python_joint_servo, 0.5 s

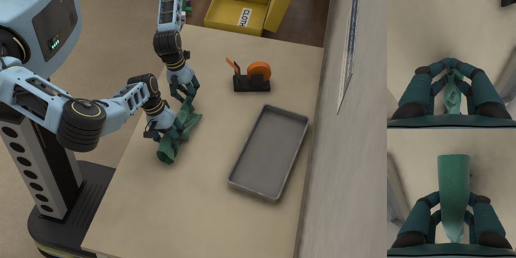R joints 85 22 -117 107 -128 67 102, 446 -47 38, 37 -2 -93, -93 4 -38, 0, tips 19 -6 132, 19 10 132, -19 9 132, -19 -6 133. L joints 79 43 -107 116 -127 68 81, 441 130 50, 29 -1 -96, 96 -4 29, 0, tips 19 2 130, 19 -7 132, -19 -9 133, -19 5 133. Torso joints 809. Base. Camera 750 -859 1145, -18 61 -77, 96 28 0
right.servo_j([1.486, 0.379, -2.040, 1.873, -2.236, 1.176, 1.789])
right.gripper.move(0.000)
right.move_thumb(0.019, -0.006, 0.132)
right.move_index(0.019, 0.010, 0.132)
right.move_middle(-0.019, 0.009, 0.132)
right.move_ring(-0.019, -0.006, 0.133)
left.servo_j([1.374, 0.754, -1.869, 2.019, -2.210, 1.188, 1.405])
left.gripper.move(0.000)
left.move_thumb(0.019, 0.002, 0.130)
left.move_index(0.019, -0.007, 0.132)
left.move_middle(-0.019, -0.009, 0.133)
left.move_ring(-0.019, 0.005, 0.133)
torso.move(0.809)
base.move(0.000, 0.000, 0.000)

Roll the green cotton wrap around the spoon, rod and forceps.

right.servo_j([1.429, 0.346, -2.121, 1.969, -2.495, 1.269, 2.013])
right.move_thumb(0.019, 0.008, 0.125)
right.move_index(0.019, -0.011, 0.122)
right.move_middle(-0.019, -0.011, 0.122)
right.move_ring(-0.019, 0.015, 0.122)
left.servo_j([1.298, 0.778, -1.928, 2.132, -2.462, 1.204, 1.575])
left.move_thumb(0.019, -0.026, 0.109)
left.move_index(0.019, 0.036, 0.094)
left.move_middle(-0.019, 0.036, 0.095)
left.move_ring(-0.019, -0.039, 0.093)
